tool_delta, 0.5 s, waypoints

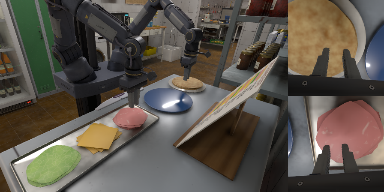R -29 343 569, 0 100 0, -61 0 -79, 20. L 252 336 857, 0 100 0, -55 0 -84, 23. Base. Camera 402, 2 48 88, 100 -4 0

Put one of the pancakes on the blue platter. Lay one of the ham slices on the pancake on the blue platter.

R508486535500500505500 L500500530500500500500
